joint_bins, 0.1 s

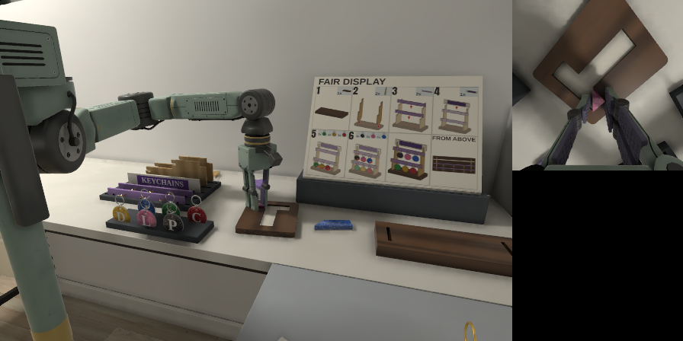R joints -23 92 85 117 86 94 27, 578 -251 833, 0 0 -100, -85 52 0, 24. Torso joints 621. Base. Camera -95 -554 1148, 87 40 -30, 41 -91 -1

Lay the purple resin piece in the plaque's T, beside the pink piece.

128 129 124 127 125 131 128 65 126 128 128 128
